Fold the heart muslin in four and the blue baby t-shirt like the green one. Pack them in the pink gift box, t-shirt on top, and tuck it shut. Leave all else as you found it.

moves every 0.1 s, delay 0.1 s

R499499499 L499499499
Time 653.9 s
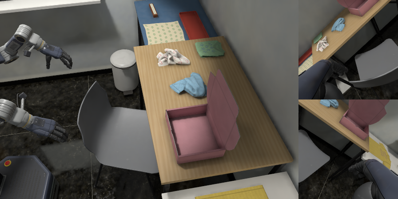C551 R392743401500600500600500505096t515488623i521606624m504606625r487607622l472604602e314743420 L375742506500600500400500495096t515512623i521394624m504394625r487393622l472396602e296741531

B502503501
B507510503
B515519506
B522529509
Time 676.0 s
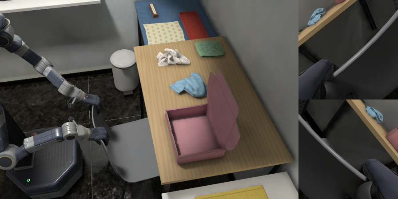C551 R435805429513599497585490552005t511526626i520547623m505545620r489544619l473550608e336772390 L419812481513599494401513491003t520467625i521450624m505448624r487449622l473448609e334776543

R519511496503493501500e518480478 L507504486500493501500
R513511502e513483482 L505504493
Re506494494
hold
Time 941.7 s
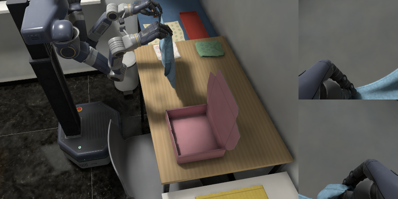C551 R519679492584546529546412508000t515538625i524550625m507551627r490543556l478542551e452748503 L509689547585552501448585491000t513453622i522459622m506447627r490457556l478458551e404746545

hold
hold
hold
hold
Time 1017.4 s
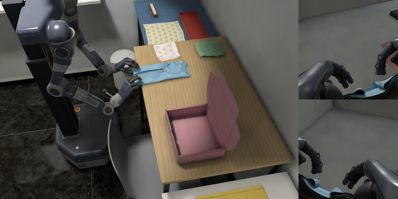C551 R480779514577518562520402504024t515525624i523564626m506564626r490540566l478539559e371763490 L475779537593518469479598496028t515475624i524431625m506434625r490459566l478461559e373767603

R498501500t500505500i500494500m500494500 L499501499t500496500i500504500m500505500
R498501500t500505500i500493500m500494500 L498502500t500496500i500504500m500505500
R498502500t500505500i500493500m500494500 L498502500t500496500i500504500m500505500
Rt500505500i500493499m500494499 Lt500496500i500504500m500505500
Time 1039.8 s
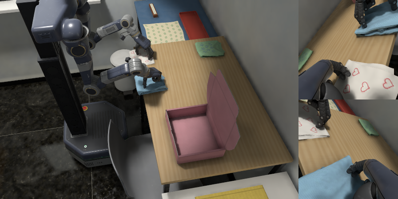C551 R499777511501600500574499567088t515495624i524600625m506598625r490540566l479539560e417768495 L486779570501600500412501547073t515497624i524410625m506409625r490460566l479461560e399768594

R497501500i500501500 Lm500500501
Rt500499499i500499500
Rt500503501i500496501m500499500
R498501499t500511502i500492501m500495500r500500499l500500499
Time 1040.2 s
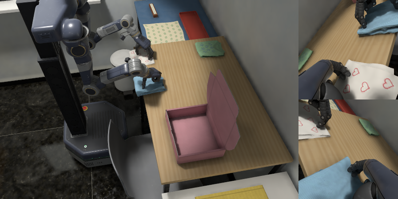C551 R498778511501600500574499567095t515490623i524602624m506598625r490540566l479539560e416768495 L486779570501600500412501547073t515497624i524410625m506409625r490460566l479461560e399768594

Rt501518503i500489502m500492500r500500497l501500497
R498500500t501515502i500492501m500494500
R498501500t501510501r500500497l501501497
Rt501504500r500500497l500500498
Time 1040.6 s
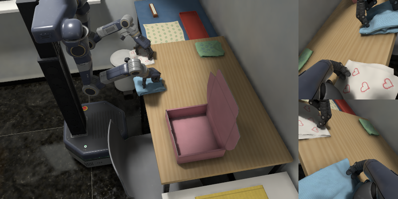C551 R497777510500600500574499567077t514500625i524593626m506591625r490540563l479539557e416768495 L486779570502600500412502547073t515497624i524410625m506409626r490460566l479461560e398768594

Rt501502500l500500498 Lm501500500
Rt501501500r500501498l500501498
Rl500501499
R500501501t501500500i500501500m500502500r500501500l500500501
Rt501496500i500506500m500507500r500500502l501499502
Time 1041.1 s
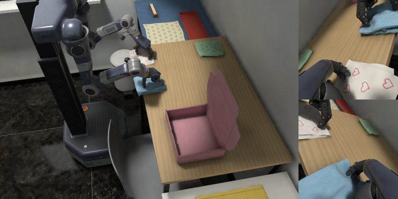C551 R497777510501600500574499567076t514500625i523591626m506590625r490541560l479540554e416768495 L486779570502600500411502547073t515497624i524410625m507409626r490460566l479461560e399768594

R501502502t501491499i500510500m500512500r499500504l501498503 Lm500499500
Rt501491499i500510499m500511500l500498503 Lt500499501m500499499
R500501501t501492499i500507499r500500502l500500502
Rt501495499i500504499r500500502l500500502 Lm499500500
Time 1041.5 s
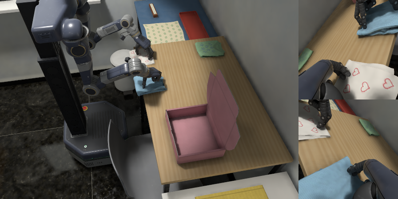C551 R498778511500600500574499567095t515492624i523602626m506602625r490541564l479538558e417768495 L486779570501600500411502546073t515497625i524410625m507409625r490460566l479461560e399768594

Rt501496499
Rl500500501 Lt500496500i500503500m500503500
Rr500499501 Lt500488500i500507500m500507500r500500497l501499498
Rt500499500i501500500m500499500 Lt501479499i499510500m500511499
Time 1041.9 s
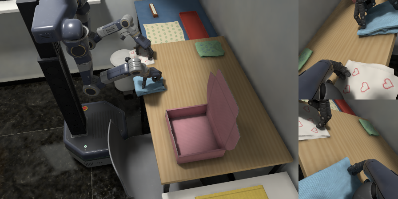C551 R498778511501600500574499567096t515489623i523604625m506603625r490541565l479538559e417768495 L486779570501600500412501547071t515496625i524411625m506410625r490460566l479461560e399768594

Rt500506502i500497501m500496501r500500499l501501499 Lt501482499i500508500r500500497l501500497
Rt500513503i500494502m500493501r500500497l501500497 Lt501489499i500506500m500507500r500500497l500500497
Ri500494502m500493501l501501497 Lt500495499i500507499m500506500r500500497
R500497500t500507502i500496501m500497500r500500497 L499498500t500499499m500505500r500500497l500500498
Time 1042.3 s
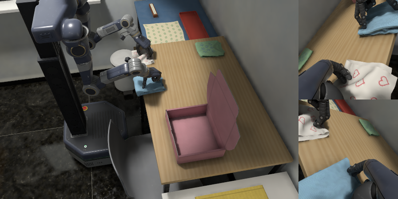C551 R498778511501600500574499567091t515494625i524600626m506599626r490540564l479539557e417768495 L486779570501600500412501547044t515480624i523421625m506421624r490460562l479461556e399768594

R500492500t500502501i500499500r500500497l501500498 L499493500i500504500m500504500r500499497l500499498
R497483501503502497500t500499500m500501499l500500498 L498483501498497497500t500501500i500502500r500499499
R494473502506505493500t500497499r500501498l500501498 L494475502496494492500t500504501i501497501m500498501r500499503l500500502
R494477502505504493500t500493498i500506498m500507499r500500505l500500504 L493479502496494493500t500513501i501489500m500489501r500501504
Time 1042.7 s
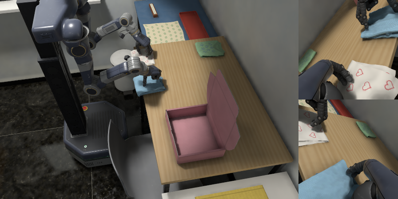C551 R498772511503600503576495565085t515497626i524598626m506597626r490540561l479539555e417768495 L486774571505600498410505544038t515479624i523426625m506426625r490459559l479460554e399768594

R496489501 Lt500517500i500484500m500484500r500500503
Ri500504499m500505500 Lt500513500m500487500r500500502l500500502
Rl500500502 Lt500507500r500500502
L500500500i500498500l500500502
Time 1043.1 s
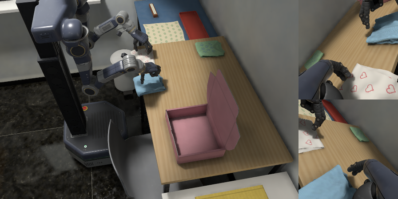C551 R497768512508599506577490563096t515491624i524604625m506604625r490540566l479539559e416768495 L485770571509599496409510540070t515496624i523411625m506410625r491459563l478460557e396768595

Lr499500502l500500502
hold
Lr500500502
Lr500500501l501501501
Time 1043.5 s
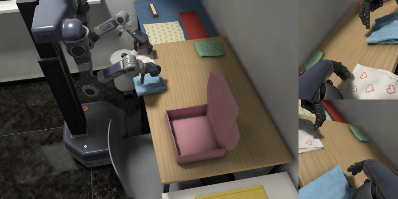C551 R497768512508599506577490563096t515490624i524603625m506604625r490540566l479539560e416768495 L485770571509599496409510540073t515497624i523409625m506409625r490460565l478460559e396768595

Re501500505
hold
Rt500504501i500497500m500497500 Lt500498500i500503500m500503500
R496498503503502498500t500513501i500488500m500489500 L497498502498499497500t500490500i500506500m500510500
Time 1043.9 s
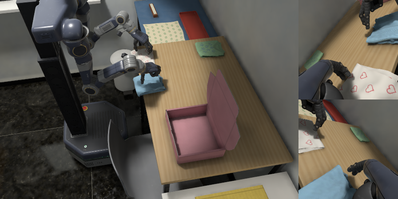C551 R497768512508599506577490563096t515490624i524603625m506604625r490540566l479539560e416768496 L485770571509599496409510540073t515497624i523409625m506409625r490460566l479461560e397768595

R492496507506503496500t500514500i500487500m500488500 L494496503495497494500t500490500m500505500
R488495512509503493500t500511500i500489500m500488500 L490495505493495492500t500496500i500506500m500505500
R485494516512504492500t500510499i500488500m500488500e457496478 L488494506491494490500t500501500i500501500m500501500
R484493517513505491500t500506500i500495500m500489500 L487494506490494488500t500493499i500504500m500505499r500500499l500500499
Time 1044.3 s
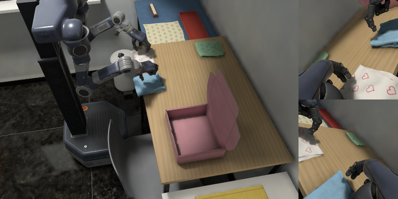C551 R494767516515597516578478558068t515505624i524588625m506590625r490540566l479539560e408768493 L483769572519598489408522534057t515489624i523417625m506417625r490460566l479461560e389767597

R485493516513505491500t500506500i500495500m500495500 L487494506490494488500t500499500i500502500m500502500r501500500
R484494517513505491500 L487495506490494488500t500492500i500506500m500505500r500500499
R484495518513505491500t501515499i500492500m500495499r500500498l500500498 L487496506490494488500t500501500i500501500m500500501r500500501
R484496518513504490500t500501500i500499500m500498500r499500500l501500500 L486497505491495487500l500500501
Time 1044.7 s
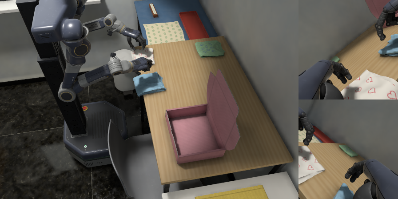C551 R487763524529590533578458546054t515512624i524582625m506582625r490540566l479539560e387762480 L478766574538590477412542521048t515484624i523421625m506421625r490460566l479461559e368763602

R483498518513503489500i500500499r500500501 L486498504492495486500m500498500
R481500518512503488500i500502500r500500501l500500501 L485501503492495486500
R481504518511503487500t500498500 L484503503493496485500
R481508517510503487500 L484504503494496485500r500500499
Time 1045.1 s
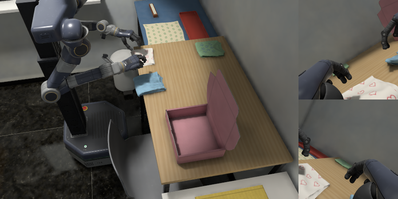C551 R480763533544576547571438533052t515513624i524580625m506580625r490540566l479539560e371750469 L472765575557577471421561509052t515486624i523420625m506420625r490460567l479461560e349751608

R482511515508503487500e527480440 L484506503495497485500
R482511515508503486500e533492458 L484507502496497484500
R481510517508502485500 L484508502496497483500
R480510518508502485500 L483509501496497483500
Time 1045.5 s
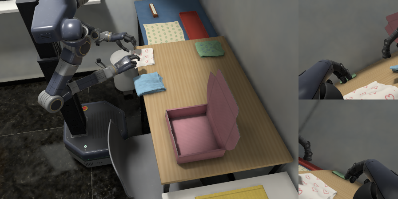C551 R472767540560560554559422521051t515514624i524580625m506580625r490540566l478539560e379741447 L465768576574560469437578501052t515486624i523420625m506419625r490460566l479461560e344740626

R480510518509502485500 L483510500497498484500
R482515517508501485500 L484514500497498484500
R485520516507501485500 L486518501497498483500
R490527513506500485500 L491524501499499483500
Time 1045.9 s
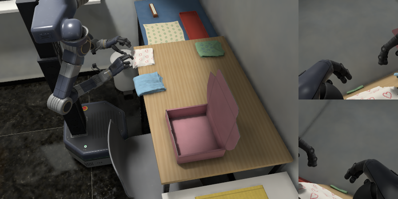C551 R464772547572538559540409510051t515514624i524580625m506580625r490540566l478539560e388747448 L459773577587538470458591495052t515486624i523420625m506419625r490460566l479461560e348740630

R495533510505499486500 L496531501500501485500e526525492
R498530507503499489500 L499529501500501488500e525522492
R500521504501499493500 L501521500501500492500
R501511502500500497500 L500511500
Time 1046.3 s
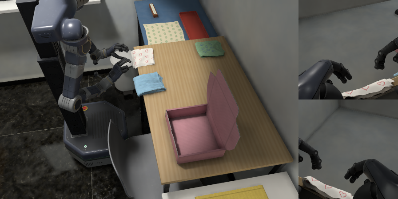C551 R461784552576520562522403504051t515514624i524580625m506580625r490540566l478539560e396757458 L457784577593520469478597496052t515486624i523420625m506419625r490460566l479461560e357750627

R500504500500500499500
L499500500500500500500
L500500500
hold
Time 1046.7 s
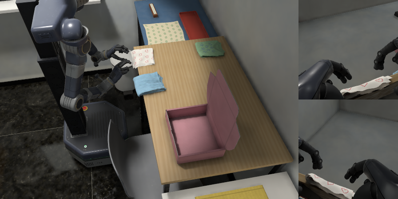C551 R461786552577518562520402504051t515514624i524580625m506580625r490540566l478539560e398759460 L457786577593518469480598496052t515486624i523420625m506419625r490460566l479461560e359752625

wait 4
R500500499
hold
hold
R509499505 L510499500
R519498509 L520498501
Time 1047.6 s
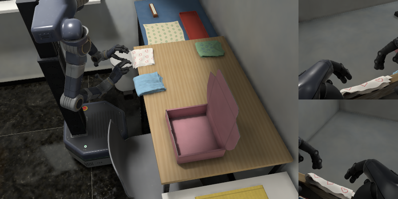C551 R462786552577518562520402504051t515514624i524580625m506580625r490540566l478539560e398758460 L457786577593518469480598496052t515486624i523420625m506419625r490460566l479461560e359752625

R524499509 L525499502
R524500505 L524500503
R522499503 L522500503
R519498503 L519498503
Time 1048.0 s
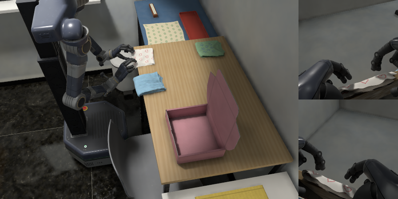C551 R471785555577518562520402504051t515514624i524580625m506580625r490540566l478539560e399761465 L467785578593518469480598496052t515486624i523420625m506419625r490460566l479461560e364755623

R511495502 L512495501
R504492500 L504492500
R498493499e501498494 L497492500
R494495499 L494495499
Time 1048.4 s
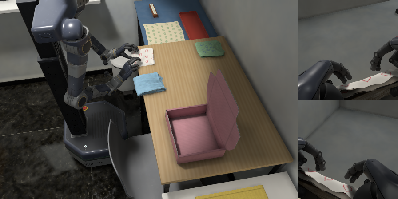C551 R477784556576518562520402504051t515514624i524580625m506580625r490540566l478539560e400762467 L473784579593518469480598496052t515486624i523420625m506419625r490460566l479461560e365757622

R492496499 L492496498
R492495498 L492495498
R493493498 L493493499
R495492499 L495492499
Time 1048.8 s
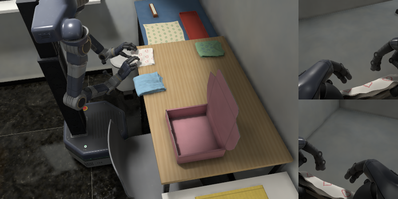C551 R474782556576518562520402504051t515514624i524580625m506580625r490540566l478539560e400761464 L470781578593518469480598496052t515486624i523420625m506419625r490460566l479461560e363755623

R496491499 L496492499
R497491499 L497491500e498496507
R498494500 L498493500e499497506
hold
